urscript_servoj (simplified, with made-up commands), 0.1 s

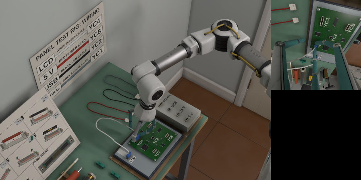R joints 88 37 -95 97 -96 73 88, 533 -52 61, 11 13 -99, -89 46 -4, 42, tips 0 -51 199, 12 -4 197, -18 4 201. Torso joints 383. Base. Camera 142 731 1437, 29 -56 -78, -89 -46 0
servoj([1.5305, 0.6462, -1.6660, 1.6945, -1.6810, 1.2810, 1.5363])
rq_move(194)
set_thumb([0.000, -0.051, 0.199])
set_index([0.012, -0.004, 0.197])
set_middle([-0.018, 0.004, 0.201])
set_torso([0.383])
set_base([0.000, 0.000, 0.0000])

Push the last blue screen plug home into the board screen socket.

servoj([1.5223, 0.6449, -1.6703, 1.6902, -1.6867, 1.2748, 1.5345])
rq_move(216)
set_thumb([0.000, -0.052, 0.200])
set_index([-0.009, 0.000, 0.191])
set_middle([0.006, -0.002, 0.193])
